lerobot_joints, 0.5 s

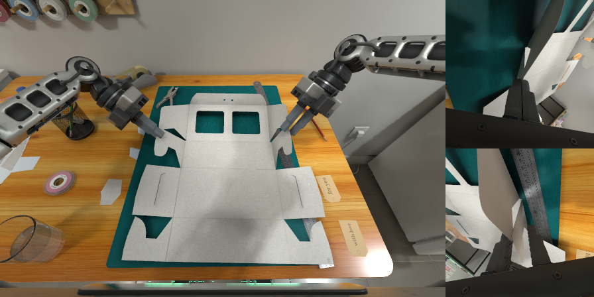R joints 91 43 -114 76 -44 73 12, 454 -181 829, -32 51 -80, 1 -84 -54, 24. L joints 50 44 -53 78 -72 87 16, 446 174 817, -25 -68 -69, -2 -71 70, 0. Torso joints 351. Base. Head 0 54. Camera 113 0 1214, 58 0 -81, 0 -100 0
{"right_j1.pos": 91.1, "right_j2.pos": 42.6, "right_j3.pos": -113.5, "right_j4.pos": 75.6, "right_j5.pos": -44.4, "right_j6.pos": 73.2, "right_j7.pos": 12.4, "right_grip.pos": 21, "left_j1.pos": 49.6, "left_j2.pos": 44.2, "left_j3.pos": -52.5, "left_j4.pos": 78.1, "left_j5.pos": -72.2, "left_j6.pos": 87.5, "left_j7.pos": 16.1, "left_grip.pos": 0, "t1.pos": 350.8, "forward.pos": 0.0, "left.pos": 0.0, "turn_left.pos": 0.0, "pan.pos": -0.1, "tilt.pos": 54.5}

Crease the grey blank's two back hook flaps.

{"right_j1.pos": 83.5, "right_j2.pos": 47.4, "right_j3.pos": -108.6, "right_j4.pos": 71.0, "right_j5.pos": -37.6, "right_j6.pos": 74.0, "right_j7.pos": -1.3, "right_grip.pos": 0, "left_j1.pos": 49.6, "left_j2.pos": 44.3, "left_j3.pos": -52.5, "left_j4.pos": 78.3, "left_j5.pos": -72.3, "left_j6.pos": 87.3, "left_j7.pos": 16.1, "left_grip.pos": 0, "t1.pos": 350.8, "forward.pos": 0.1, "left.pos": -0.1, "turn_left.pos": 0.0, "pan.pos": -0.1, "tilt.pos": 54.5}
